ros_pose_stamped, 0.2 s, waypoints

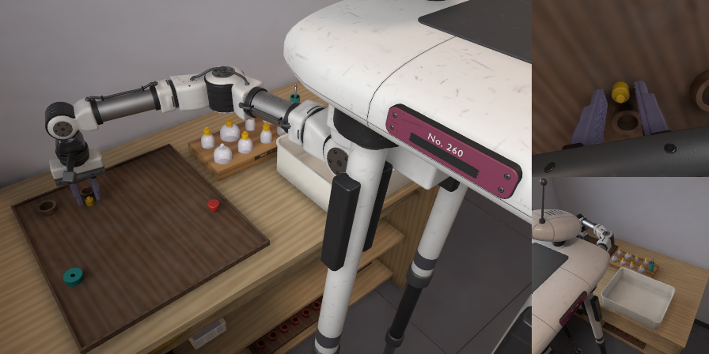R 724 400 790, 0 0 -100, 19 98 0, 31. Base. Camera -169 538 1528, 60 -47 -64, -61 -79 1
pose: {position: {x: 0.7243, y: 0.3995, z: 0.7904}, orientation: {x: -0.095, y: -0.995, z: 0.000, w: 0.002}}
gripper: {position: 0.0314}
base: {forward: 0.0000, left: 0.0000, turn_left: 0.000}

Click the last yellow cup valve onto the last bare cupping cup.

pose: {position: {x: 0.7243, y: 0.3995, z: 0.7814}, orientation: {x: -0.090, y: -0.996, z: 0.000, w: -0.005}}
base: {forward: 0.0001, left: 0.0002, turn_left: 0.000}
